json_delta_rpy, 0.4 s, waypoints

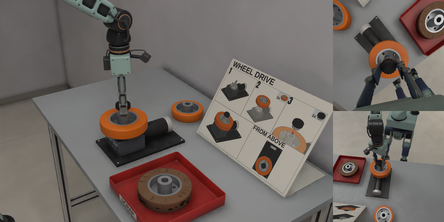R 560 -19 175, 0 0 -100, -28 -96 0, 48. Base. Camera 236 -1091 779, 36 79 -49, 91 -41 0

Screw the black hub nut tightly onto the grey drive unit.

{"arm": {"position": {"x": -0.5, "y": 1.3, "z": -1.0}, "rotation": {"roll": 0.5, "pitch": 0.0, "yaw": -37.9}, "grip": 0.27}}
